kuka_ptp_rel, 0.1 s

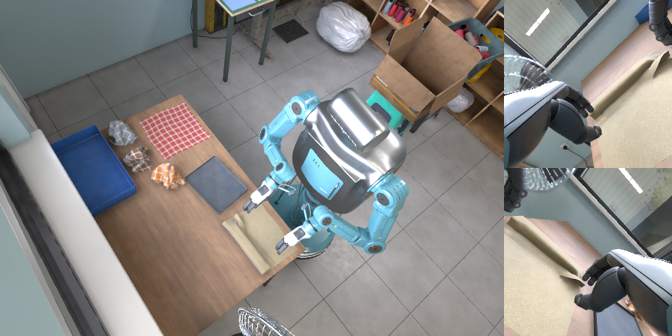R joints 17 19 -50 132 -25 -88 49, 426 -87 70, 30 0 -95, 95 -1 30, 30, tips 15 24 124, 21 69 125, 4 69 125. L joints 10 22 -40 136 -20 -81 43, 428 125 72, 31 -1 -95, -95 2 -31, 30, tips 15 -24 124, 21 -69 125, 4 -69 125. Torso joints 256. Base. Camera 948 261 1505, -39 -31 -87, -78 61 13

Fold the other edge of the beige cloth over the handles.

R: PTP_REL {A1 0.08, A2 -0.19, A3 0.13, A4 0.24, A5 0.45, A6 -0.73, A7 -0.37}
R: GRIP(29.6)
L: PTP_REL {A1 0.41, A2 -0.34, A3 0.11, A4 0.20, A5 0.80, A6 -1.36, A7 -0.59}
L: GRIP(30.4)
